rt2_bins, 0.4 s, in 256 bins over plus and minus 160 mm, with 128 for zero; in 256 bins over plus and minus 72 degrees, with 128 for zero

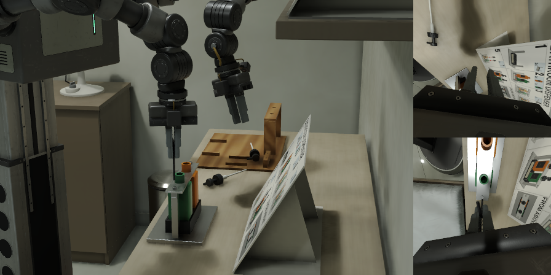R 524 -63 232, -1 0 -100, 72 69 -1, 4. L 505 248 242, 31 -1 -95, 93 -21 30, 23. Camera 1508 -1240 733, -58 76 -29, 80 60 -1

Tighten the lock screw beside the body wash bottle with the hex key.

0 127 129 121 128 128 143 255 128 128 128 128 128 128 201
